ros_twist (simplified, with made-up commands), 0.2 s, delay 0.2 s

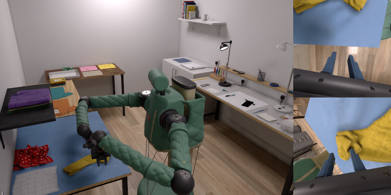R 566 73 63, -49 24 -84, 75 -37 -55, 40. L 619 295 140, -3 -17 -99, -98 17 1, 31. Base. Camera 838 1439 1065, -38 -84 -40, -91 41 0

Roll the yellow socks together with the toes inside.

right_twist: {linear: {x: -0.036, y: 0.018, z: 0.009}, angular: {x: -0.23, y: -0.46, z: 0.00}}
right_gripper: {position: 0.043}
left_twist: {linear: {x: 0.000, y: 0.000, z: 0.000}, angular: {x: 0.00, y: 0.00, z: 0.00}}
left_gripper: {position: 0.031}
cmd_vel: {linear: {x: 0.000, y: 0.000}, angular: {z: 0.00}}
